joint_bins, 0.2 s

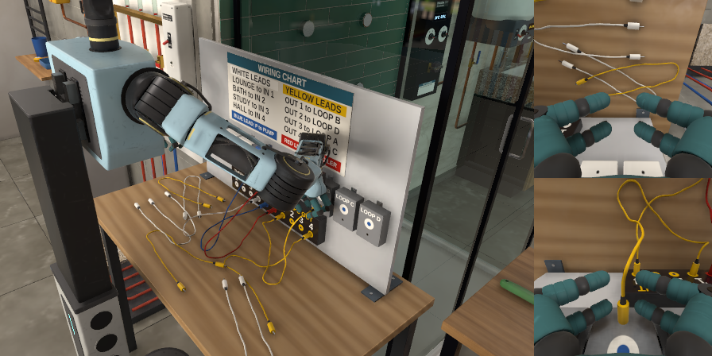R joints 44 50 -62 95 61 -82 -51, 468 -256 185, 1 0 -100, -1 100 0, 24, tips 19 -20 109, 19 20 109, -19 20 109, -19 -20 109. L joints 30 81 -60 121 66 -68 -48, 353 337 203, 3 0 -100, 0 100 0, 24, tips 19 20 109, 19 -20 109, -19 -20 109, -19 20 109. Torso joints 923. Base. Camera -283 -987 884, 55 68 -49, 78 -63 1

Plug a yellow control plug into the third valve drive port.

118 144 133 154 126 128 161 54 128 128 128 128 128 128 128 128 128 128 128 128 128 128 128 128 128 128 128 56 128 128 128 128 128 128 128 128 128 128 128 128 128 128 128 128
